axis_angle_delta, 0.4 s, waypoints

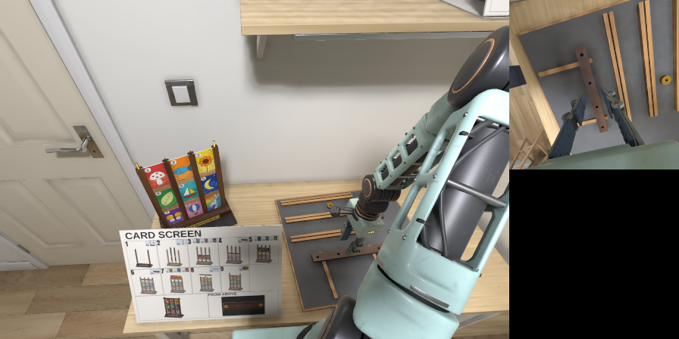R 366 -193 90, 1 0 -100, 100 10 1, 38. Base. Camera 0 130 830, 69 -4 -72, -5 -100 0

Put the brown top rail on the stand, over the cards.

position: -0.5 -1.9 -1.2; rotation: -0.97 -0.24 0.00 0.4
base: 0.0 0.0 0.0
